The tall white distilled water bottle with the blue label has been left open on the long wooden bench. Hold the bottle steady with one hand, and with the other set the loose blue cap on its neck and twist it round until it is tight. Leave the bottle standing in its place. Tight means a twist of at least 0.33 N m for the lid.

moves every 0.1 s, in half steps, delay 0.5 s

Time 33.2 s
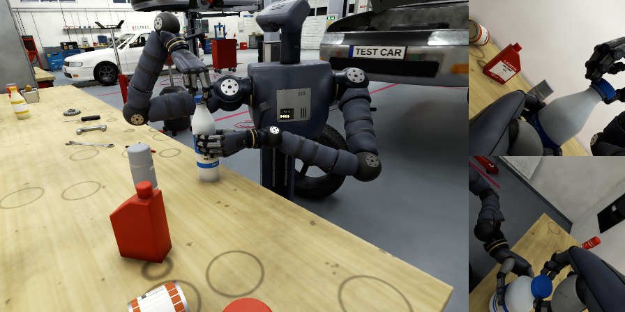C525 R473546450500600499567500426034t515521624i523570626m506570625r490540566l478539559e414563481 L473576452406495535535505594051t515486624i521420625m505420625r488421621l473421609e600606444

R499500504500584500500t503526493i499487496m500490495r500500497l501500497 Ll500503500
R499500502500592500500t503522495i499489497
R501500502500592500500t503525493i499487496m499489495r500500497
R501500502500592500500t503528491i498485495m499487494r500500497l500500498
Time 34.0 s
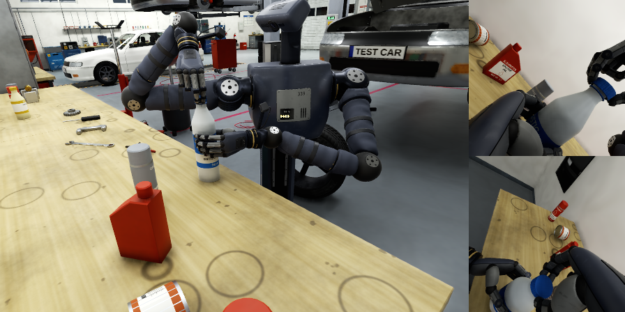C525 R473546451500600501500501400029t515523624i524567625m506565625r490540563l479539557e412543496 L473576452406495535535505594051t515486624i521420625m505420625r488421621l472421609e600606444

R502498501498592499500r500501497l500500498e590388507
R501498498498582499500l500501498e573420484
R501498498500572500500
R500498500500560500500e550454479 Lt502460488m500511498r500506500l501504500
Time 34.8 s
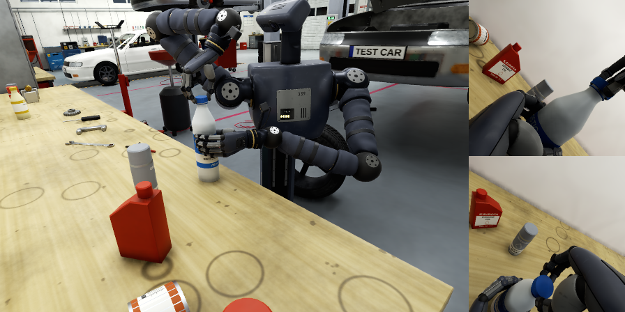C525 R474546451500600500402500479026t511524624i523567625m504564624r490541557l479541552e442492511 L473576452407495535535505593050t515485624i521420625m505421625r488421621l472421609e600606444

Rt520538484m500481491
hold
Rt521538483 Lt503460488r500506499
hold
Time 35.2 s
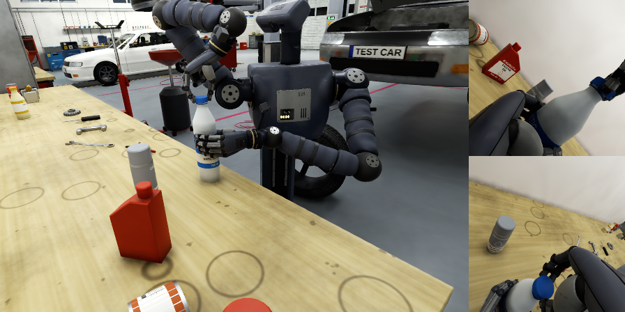C525 R474546451500600500401500516024t505525623i524565625m505565625r490542556l478542551e447487506 L473576452407495536536505593049t515485624i521421625m504422625r488422622l473421609e600606444

Rt521538483
hold
Rt521538483i496479492
R502496501
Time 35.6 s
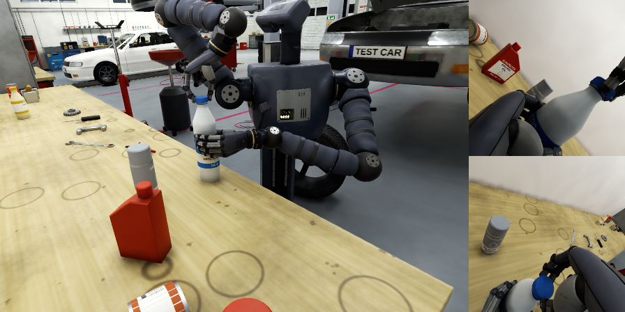C525 R474546451500600500401500517025t505525623i524565625m505565624r490543556l478542551e448487506 L473576452407495536536505593049t515485624i521421625m504422625r488422622l473421609e600606444

R502498501500504500500t521539483
hold
hold
R499498502500512500500t520539482m500483492e495500488
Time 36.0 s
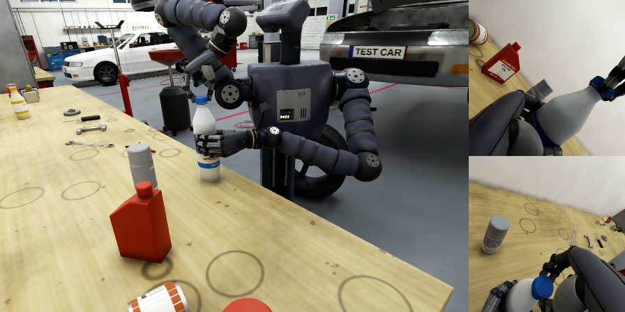C525 R474546451500600500401500517025t507525623i524566625m505564624r490543556l478542551e448487507 L473576452407495536536505593049t515485624i521421625m504422625r488422622l473421609e600606444

R499498502500518500500
R500498500500514500500e501498490
Rt513536483i497473490m500497499
Rt506533486i498468489m500496500 Lt498463488i500525494r501506499l500502500
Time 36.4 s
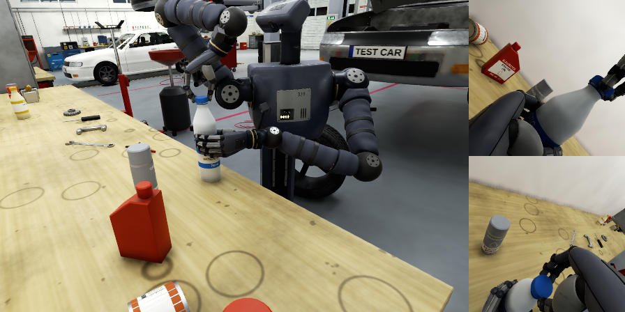C525 R474546451500600500401500517025t510525623i524566625m505564624r490543556l478542551e448487507 L473576452407495536536505593048t516485624i521421625m504422625r488422622l473421609e600606443

Rt495520491i500485495m500495500 Lt494464488i501527494l499499500
Rt496515493
Rt494503500i501497499m500506503r500499502l500499501
Rt491481506i501514502m501523507r500498507l501498505 Lt493464488m501511497
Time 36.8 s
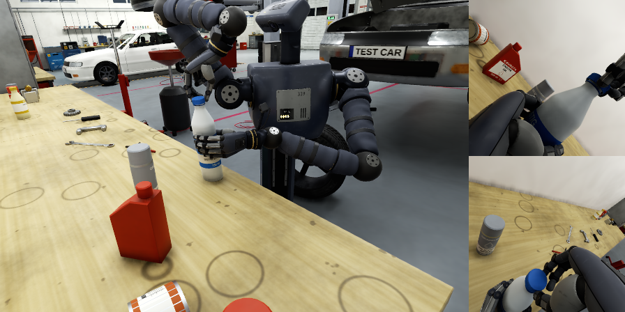C525 R474546452500600500403500525007t524535621i521566625m505548617r490543556l478542551e447487504 L473576451407495535535504594048t520483624i520418625m504421625r488423621l473423609e600606444

Rt489467507i502524502m501535507r500498506l501499506
Rt489465506i502522502r500499508l501498507 Lt492464488
Rt495478502i502524502m500516501
Ri502520500r500499503 Lt491464488i502528494
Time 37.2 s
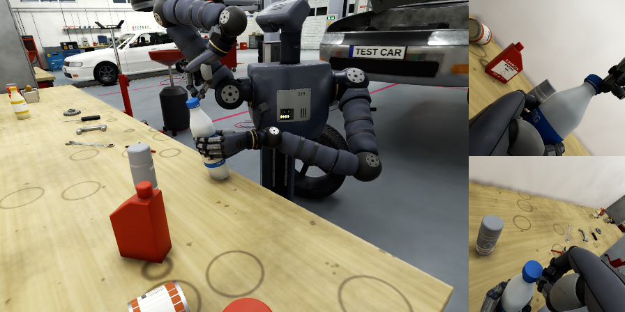C525 R474546452500600500403500526000t527549617i523554623m505544617r490543556l478542551e447487504 L473577451406496534534503594048t521482624i519418625m504421625r488425621l472423609e600606444

Ri502518500m500502500r500500501l500500501
R499500498i502515500
Ri503512500
Ri503504500
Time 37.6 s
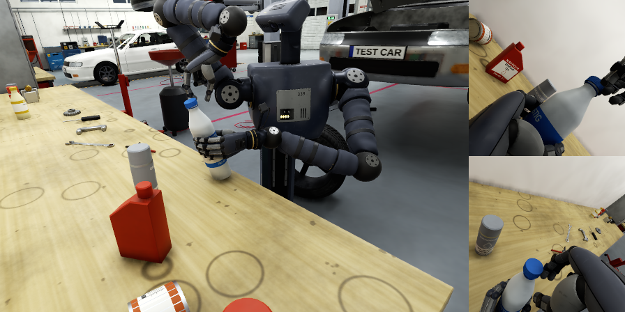C525 R474546452500600500403500526041t516518624i522570624m506578625r490540564l479540558e447487504 L473577451406496534534502594048t520482624i519418625m504421625r488425621l472423609e600606444

Ri500494500 Li500524496l500501500
Ri499491500
Ri499491500
hold
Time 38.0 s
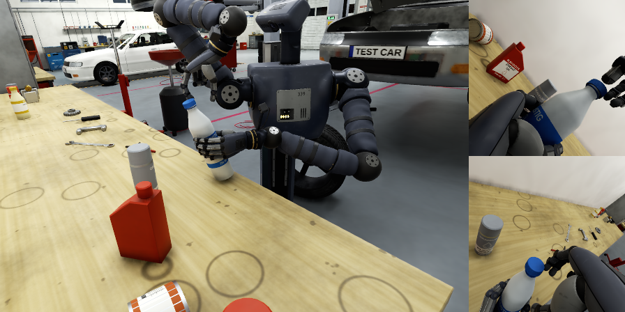C525 R474546451500600500404500526058t515512624i524590625m506581625r490540566l479539559e447487504 L473576452406495535534503594048t515483624i520419625m504422625r488424621l472423609e600606444

Ri499494501
Ri499494501 L498500501497500503500
L498500501496500507500
Ri499494500 L498500501497500510500
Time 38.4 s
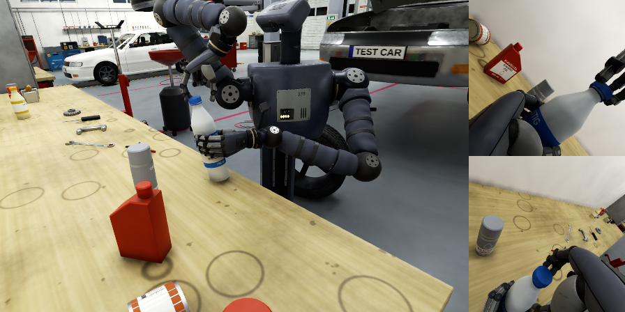C525 R474546451500600500403500526056t515512624i524586625m506581625r490540566l479539560e447487504 L473576452406495535535504594048t514483624i520420625m505422625r488424622l472423609e600606444

R500500500500498500500 L498500499497500512500t499462488m500510498r500506499
R501500498500488500500 L498500499496500513500
R501500498500478500500i500499499 L498504501497500512500
R499500498500474500500i501502499 L498506501498500508500
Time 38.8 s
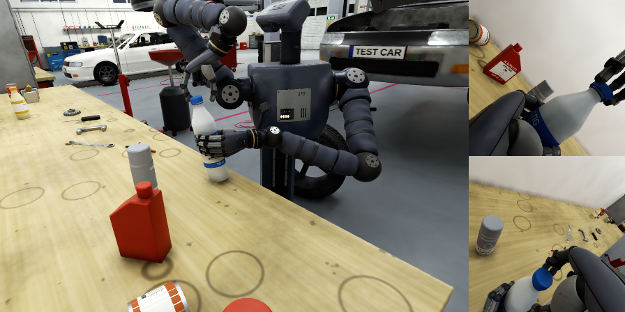C525 R474546451500600500403500526055t515512624i524582626m506581625r490540566l479539560e447487504 L473575452406493535534505594048t514483624i520420625m505422625r488423622l472423609e600608446

R499500498500470500500i501503500 L500508500496500505500t501462488i501524495
R499500498500442500500i501503500 L500508500
R501500498500414500500e437560530 L499508498500500500500
R498500499498420499500i500501500e452556544
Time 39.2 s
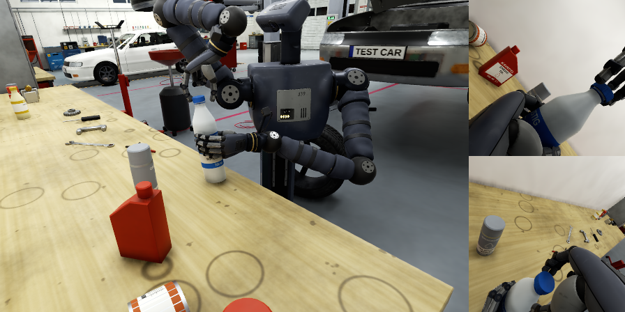C525 R474546451500600500402500520052t515512624i523577626m506581625r490540566l479539560e446488505 L473575452407486535534510594048t513484624i520420625m505422625r488423622l472423609e599615453

R498500501500442500500e471540544
R500500500500468500500
hold
R501500498
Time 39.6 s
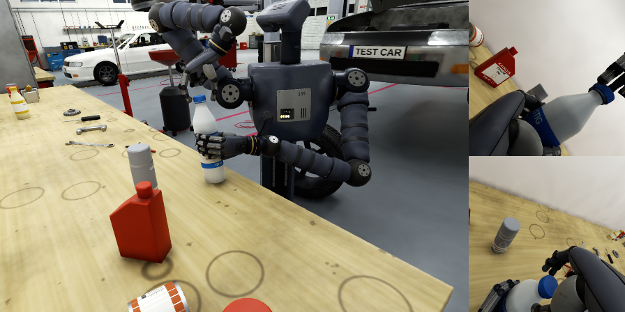C525 R474546451500600500401500483053t515512624i524580625m506581625r490540566l479539560e436496508 L473576452408483535533513593048t514484624i522420625m505422625r488424622l472423609e599617455

Lt502462488r499506499
hold
L500504500
Lr500504499
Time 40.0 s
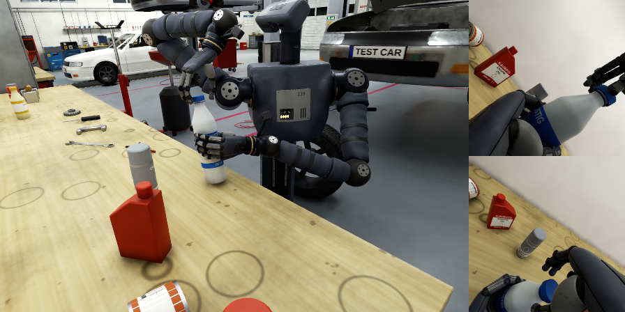C525 R474546451500600500414500448054t515512624i524581625m506581625r490540566l479539560e432502513 L473576452408483535533513593048t514483624i522420625m505422625r488424622l472423609e599617455

R498502499 Lr501503500
hold
hold
hold
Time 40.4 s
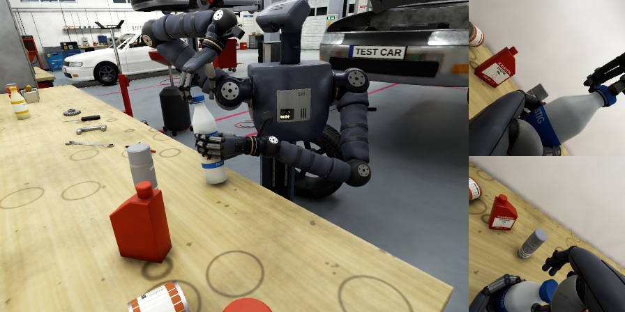C525 R474546451500600500414500449054t515512624i524581625m506581625r490540566l479539560e432502513 L473576452408483535533513593048t514483624i522420625m505422625r487425622l472422609e599618455

L502502499501500498500t503462488i498524495r500502499
R502500499 L504502495501500496500t502471493i498518497m500507499
R505500495 L507500491502500494500t501490499i499506500m500503500r500501500l500501500
R506500493 L510500488502500492500t500501500i501499500m500499500r500499500l500499500
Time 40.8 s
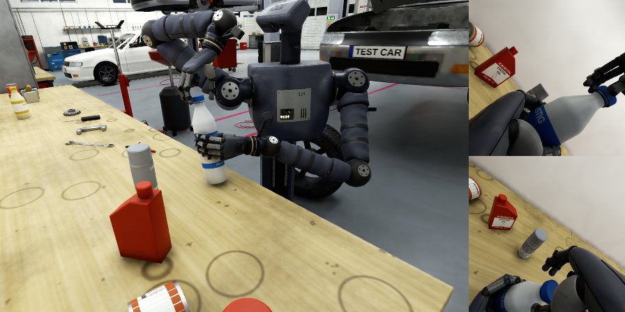C525 R474546451500600500414500449054t515512624i524581625m506581625r490540566l479539560e432503513 L473576452408483535533513593047t514483624i523420625m505422625r488425622l472422609e599618455

R509500490 L512498487503500490500t500502500i501498500m500498500r500498500l500498500
R510500488 L512496487503500490500t499502500i501497500m500496500r500497500l500497500
R512500489 L510496486503500490500t499503500i500496500m500495500r500495500l500497500
R512498489 L510496488502500492500t500513500i499489500m500488500r500487500l499486499
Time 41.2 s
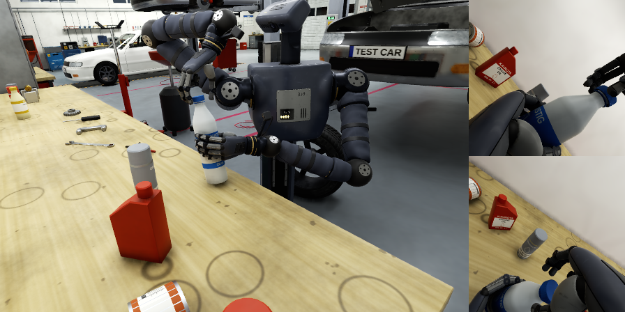C525 R474546450500600500414500449054t515512624i524581625m506581625r490540566l479539560e432502513 L473576451408485535534512593048t514484624i522420625m505422625r487424622l472422609e600616453

R509498490 L509496492502500494500t501521499i499484500m500483500r500482500l501484497
R509500492 L506498493502500494500t501520499i499489500m500488500r500485500l501489497e506490493
R506500493 L504500495t501509499i499496499l501495498
R503500497t500501500 L503500497501500498500t500499501
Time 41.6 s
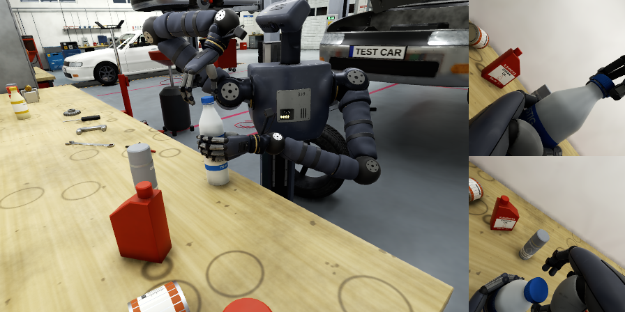C525 R476546448500600500414500449054t515512624i524581625m506581625r490540566l479539560e435499511 L476576448407490535534508594054t514487624i523417626m505419625r487422622l472419609e604609446

Lt500495501i499501500
hold
Rt501501500
hold
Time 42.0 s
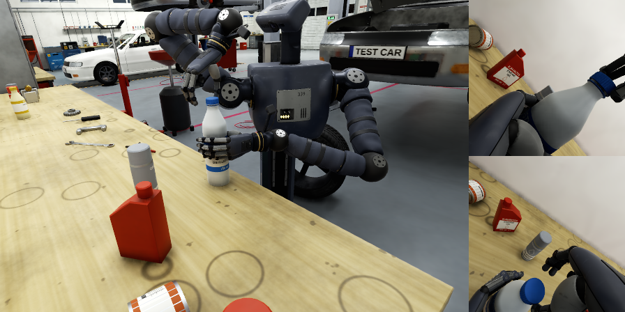C525 R478546446500600500414500449054t515512624i524581625m506581625r490540566l479539560e437496510 L477576446406494535535505594091t515509623i522402626m504403626r487403622l473404606e605606444

R502500499
R509500496 L509500496
R516500494i500496500m500496500 L518500495t500496500i500503500m500504500r500503500l500503502
R521500493i500495500m500495500 L521498493t500495500i500504500r500504500l500504502
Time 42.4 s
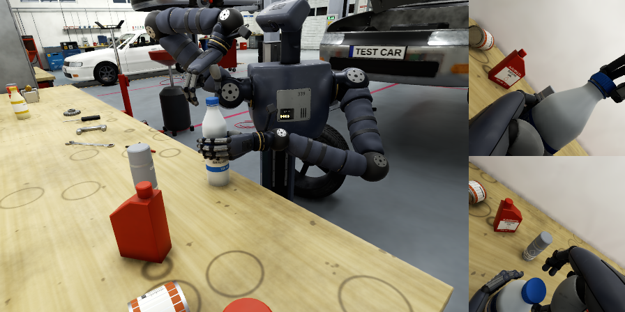C525 R478546446500600500414500449054t514512624i524581625m506581625r490540566l479539560e437496510 L478576446406495535534505594086t515504624i521403626m504403626r487403622l473402606e606606444

R518500495i500495500m500495500 L518498495i500504500m500505500
R509500498i500495500m500495500 Lt500496500i500504500m500505500r500504500l500502501
Ri500495500m500495500 L502500501t500501500i500504500m500505500r500504500l500504501
Ri500495500m500495500 Li500504500m500505500r500504500l500504502
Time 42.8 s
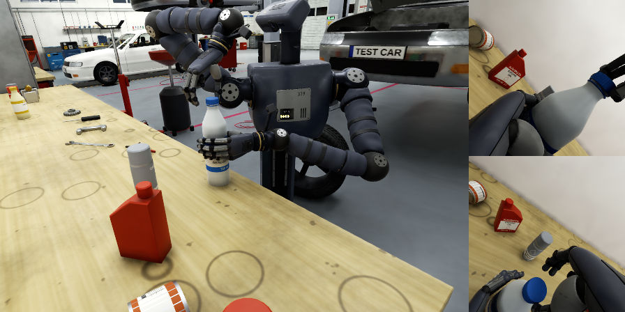C525 R479546446500600500414500449053t515513624i524581625m506581625r490540566l479539560e439494509 L479576446406495535534505594085t515503625i521403626m504403626r487403622l473402606e608606444

Rt500499500i500495500m500495500 Li500504500m499505500r500504500l500504501
Ri500495500m500495500 Li500504500m499505500r500504500l500507501
Ri500495500m500495500 Li500504500m500505500r500504500
Ri500495500m500495500 Li500504500m500505500r500505500l500505500
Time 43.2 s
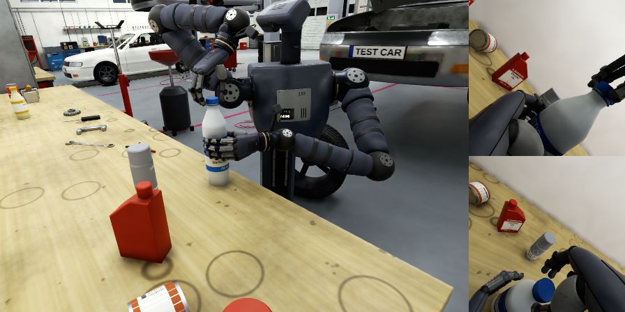C525 R482546445500600500414500449046t515513624i524574625m506574625r490540566l479539560e441492508 L482576445406495535534505594075t515499624i521409626m505410625r487408622l473406608e610606444

Ri500495500m500495500 Li500504500m500505500r500505500l500504500
Ri500495500m500501500 Li500504500m500505500r500505500l500504500
R502498501i500495500m500502500 L500498500i500505500m500505500r500505500l499504500
R502494501i500495500m500502500 L500494500i500505500m500501500r500505500l499504500
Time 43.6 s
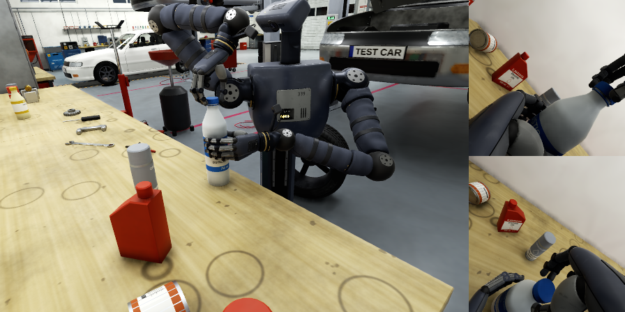C525 R482546445500600500414500449041t515513624i524568625m506568625r490540566l479539560e441492508 L482576445406495535534505594071t515501624i521414626m504416626r487413622l473414609e610606444

R499488502i500495500 L499488502i500505500r500505500l500504500
R492486506i500494500 L494486507i500500499m500501499r500506500l500504500
R487488511i500494500 L488488511t501482501i500507499m500505499
R480494517i500494500 L480492517t502464498i500515497m500509497r500504499l500501500
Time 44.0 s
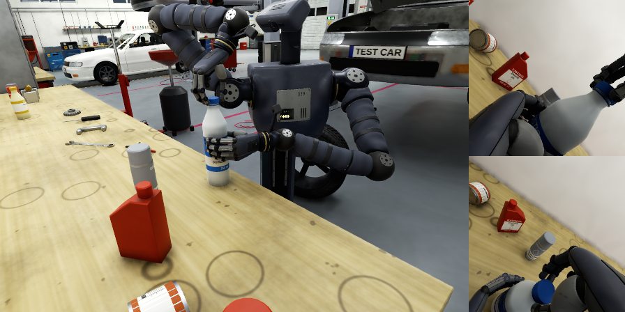C525 R482546445500600500414500449036t515512624i524562625m506566625r490540566l479539560e441492508 L482576445406495535534505594066t515501624i521419626m504421626r487419622l473420609e610606444

R476498520t500508500i499497499m500497499 L475494522t503453494i500521495m500512497r501507498l501502500
R475500522t501521497i497492496m500491497r500500498l500500498 L473498523i500521495r501508498l501503500e468500501
R477504521t502535492i496486493m499485494r500500497l501500497 L474500519500500500500t505457492i500523494m501515496l501504500e472502502
R483508516t502531491i496484492m499487494 L482504513
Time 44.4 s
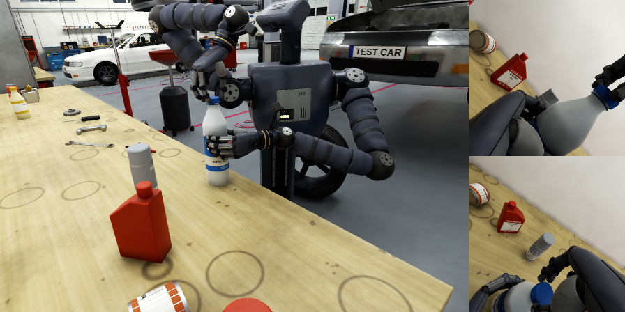C525 R481544445500600500414500449034t515512624i524556626m506567625r490540566l479539560e440493510 L481573446406495535534505594065t515502624i521422625m504423625r487424622l472424609e608605443

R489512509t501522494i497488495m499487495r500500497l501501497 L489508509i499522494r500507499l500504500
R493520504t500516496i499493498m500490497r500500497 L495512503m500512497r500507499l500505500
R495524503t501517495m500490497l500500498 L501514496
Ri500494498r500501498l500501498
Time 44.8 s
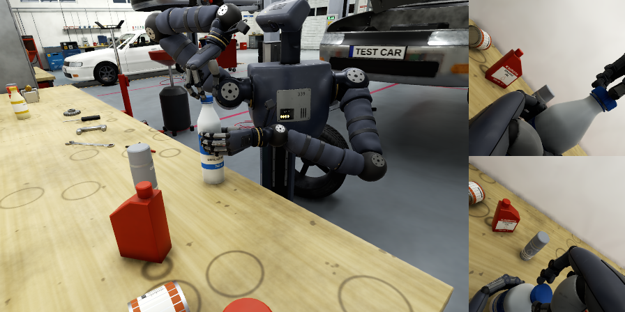C525 R476543450500600499414500449021t515521624i523552625m506563624r490540565l478539559e434500514 L475573450406495535535505594054t514494625i521425625m503425625r488425621l472424609e601606444

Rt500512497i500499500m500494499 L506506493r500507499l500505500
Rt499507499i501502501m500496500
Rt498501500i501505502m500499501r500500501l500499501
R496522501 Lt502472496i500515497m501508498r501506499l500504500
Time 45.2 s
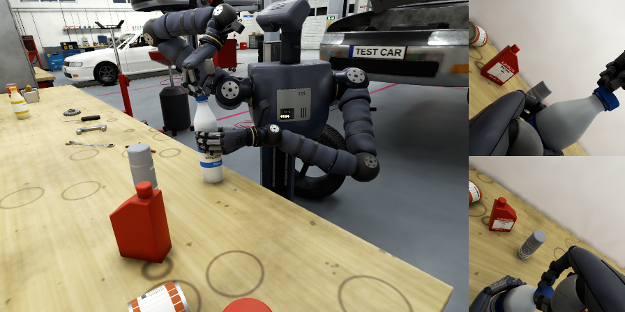C525 R474543451501600498414500449011t517527623i521544622m505560623r490540561l479540555e432502515 L473574453407495535535506594048t515490624i520428625m504428625r487427621l472425609e599608446

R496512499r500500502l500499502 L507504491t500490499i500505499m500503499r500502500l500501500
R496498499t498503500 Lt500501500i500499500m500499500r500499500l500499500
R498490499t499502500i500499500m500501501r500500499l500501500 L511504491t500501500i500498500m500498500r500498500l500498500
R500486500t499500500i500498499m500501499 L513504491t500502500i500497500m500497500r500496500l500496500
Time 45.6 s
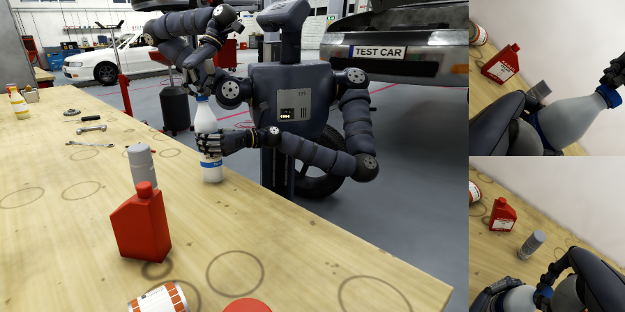C525 R474543451501600498414500449010t517526623i522543622m506560623r490541560l479541554e432502515 L473575453407495535535506593047t515490624i520428625m504428625r487428622l472425609e599608446

R506490500t500498499i500500499m500503499r500500499l500500499 L515502492t500502500i500497500m500496500r500496500l500496500
R511496497t499493500i501513500m500509500r500500501l500499501 L512502495t500508500i500485500m500485500r500485500l500488500
R512498495t499485501i502527503m500518502r500500502l500500502 L507502498t500511500i500479500m500480500r500480500l500484497
R510498495t498487501i502526502m500517502r500500504l500500502 L505500497t499506500i500482500
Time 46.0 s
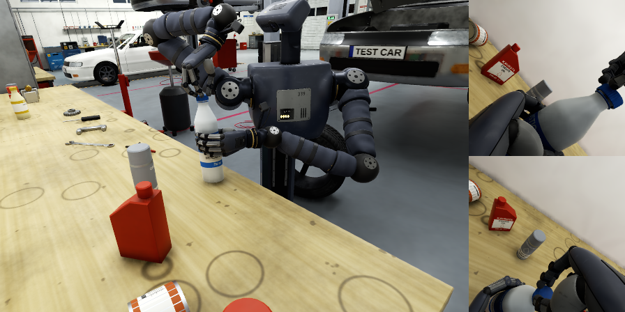C525 R474542451501600500414500449014t518524624i523547624m506559624r490541562l478540556e433501515 L473575452407495535535506594052t516494624i520426625m504427625r487426622l472424609e600608446

R509500496t499494500i500522501m501512501r500500504 L505500497i500492500r500492499l500493497
R507500498t499501500i499512500r500500502l501500502 Li500499500
Ri499507500r500500502 Lt500499500i500502500
Ri500503500 L502500501
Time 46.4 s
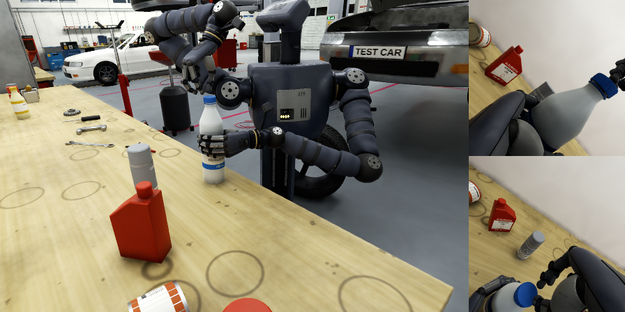C525 R475541451500600500414500449024t517520623i523552623m506565623r490541561l478540555e435499515 L475576451406495535535505594069t516499625i521415625m504416626r487416622l472413610e602608445

R500500500m500501500l500499501
hold
hold
R505510495 L505500497t500495500i500505500m500505500r500505500l500506502
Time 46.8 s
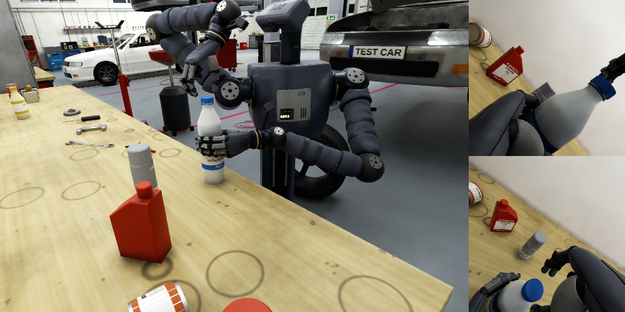C525 R477540450500600500414500449053t516512624i524579625m507580625r490541565l478540558e436498514 L476576450406495535535505594085t515503624i521403625m504404625r487404622l473406607e603608445

R510520495t500505500i500496500m500496500l501500501 L508500494
R509526496i500495500 L508500494i500505500m500505500r500505500l500506501
R504526499t500505500i500495500m500495500 Lt500496500i500505500m500505500r500505500l499497499
R500516500t500504500i500495500m500496500 Lt500496500i500505500m500505500r500505500
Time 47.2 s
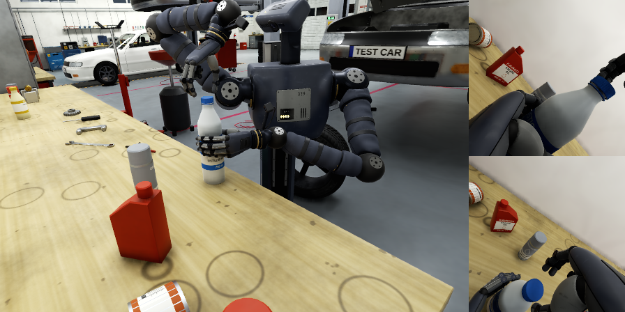C525 R477540450500600500414500449053t515513624i524581625m507581625r490541566l478539559e436498514 L476576450406495535535505594083t515503624i521405625m504404625r487404621l473406607e603608445

Rt500504500i500495500m500496500 Lt500496500i501505500m500505500r500505500
Ri500495500m500496500 Lt500496500i501505500m500505500r500505500
Rt500504500i500495500m500496500 Lt500496500i500505500m500505500r500505500
Rt500499500i500495500m500496500 Lt500501500i500501500m500505500r500505500
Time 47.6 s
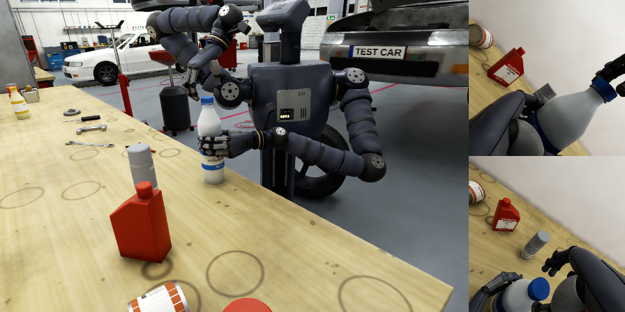C525 R478545449500600500414500449046t515517624i524577625m507578625r490541566l479539560e437496513 L478576449406495535535505594073t515498625i521410625m504409625r487409621l474415610e605607445

Ri500495500m500496500 Lt500499500m501500500r500505500
Ri500495500m500496500 Lt501483499i500508499m500503499r500502500l499498500
R500500500500502500500i500499500m500496500 Lt502465494i499517498m500507498r500503500l500499500
R500500500500512500500i500501500m500496500 Lt503455490i499523497m500512498r501505499
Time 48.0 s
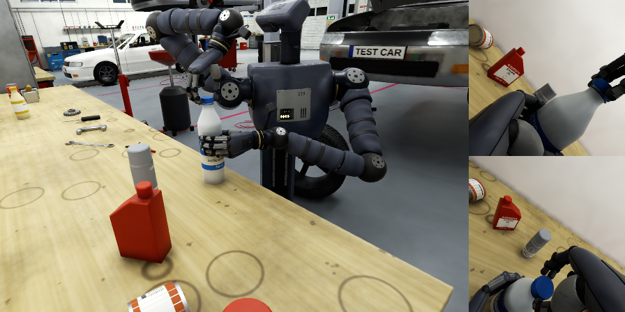C525 R478546449500600500414500449037t515520624i524571625m507573625r490541566l479539560e437497513 L478576449406495535535505594063t515494624i521415625m504416625r487415621l473412609e605607445

R502500501502526501500m500496500 Lt503458490r501506499l500502500
R502500501502540501500t500509499i499495499m500497499l500500499e536466483 Lt503458488i500526495m500516497r501507499l500501500
R502500501500548500500t501522495i498488497m499492496r500500497l500500498e526472466 Li500526495
R501500498500546500500t502527493i498485496m499490495l500500497e513482454 Lr500507500
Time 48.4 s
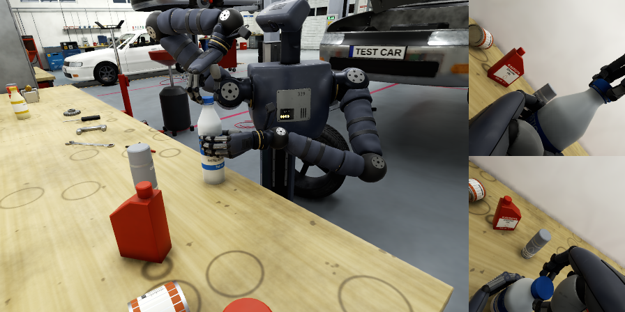C525 R478546449500600500414500449033t515518624i524566626m507567625r490541566l479539560e437496513 L478576450406495535535505594058t515491624i521417625m504418625r487418622l472411609e605607445

R500500500500542500500t504529491i498484495m499487494r500500497e515484463
R500498500500532500500t508532490i498483494m499485494r500500497l501500497
R501498502500522500500t510535487i497481493m499483492r500500497 Lr500507499
R501498502500512500500t513539484i496480492m499481491r500500497l501501498
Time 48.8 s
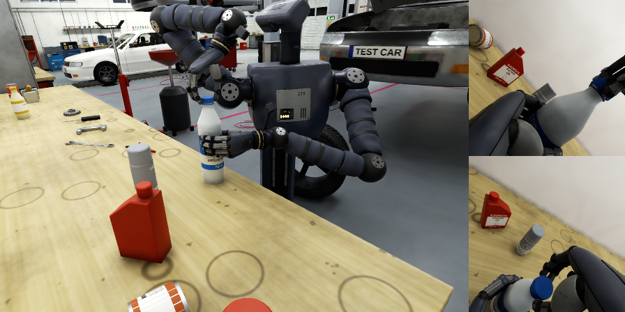C525 R478546449500600500405500470031t515520624i524567625m507565625r490541566l479539559e443490509 L478576450406495535535505594051t515486624i521419625m504420625r488419621l473415610e605608445

Rr500500497l500500498
Rt514538485i496479492l500500498
Ri496479492r500501497l500500498
hold
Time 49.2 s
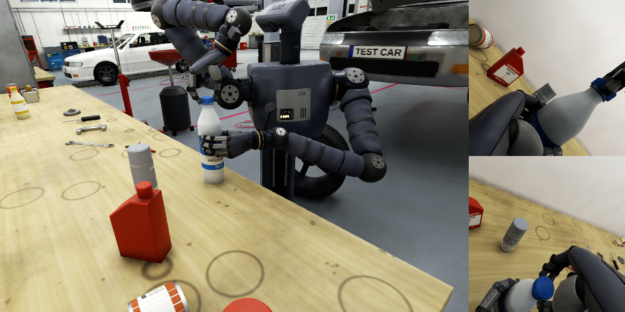C525 R478546449500600500400500497027t509523624i525565625m506565625r490540562l479539556e447487504 L478576449407495535535505594050t515485624i522420625m504421625r488421622l474415610e605607445

hold
Rt515538484r499501499l500501499
R502498501
hold
